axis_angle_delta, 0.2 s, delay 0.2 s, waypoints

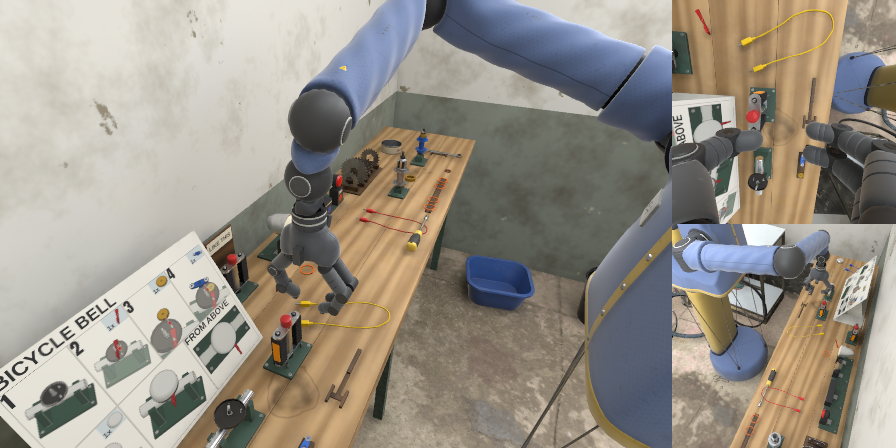R 634 130 198, 0 0 -100, -100 -7 0, 48, tips 0 -36 159, 15 34 160, -15 34 160. Base. Camera 333 610 736, 39 -75 -54, -88 -47 2

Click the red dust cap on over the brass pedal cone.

position: -2.8 -0.3 0.6; rotation: -0.03 1.00 0.01 0.6; gripper: 4.8; thumb: 0.0 0.0 0.0; index: 0.0 0.0 0.0; middle: 0.0 0.0 0.0
base: 0.0 0.0 0.0
